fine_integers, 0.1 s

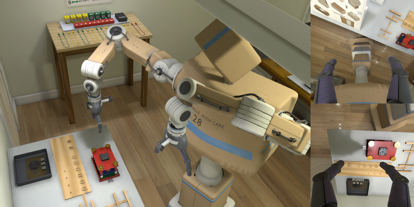R 218 -533 1040, 0 0 -100, 41 91 0, 90, tips 0 -54 146, 0 53 147. L 284 -21 1233, 0 0 -100, 0 -100 0, 126, tips 0 75 146, 0 -74 147. Base. Camera 915 409 2095, -60 -50 -62, -67 74 5
21843,-53256,104045,-6502,-30733,-1,8972,0,-5379,14626,0,5253,14668,28402,-2065,123277,-31392,4,37,12610,0,7455,14602,0,-7401,14657,0,0,0

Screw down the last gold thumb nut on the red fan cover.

done
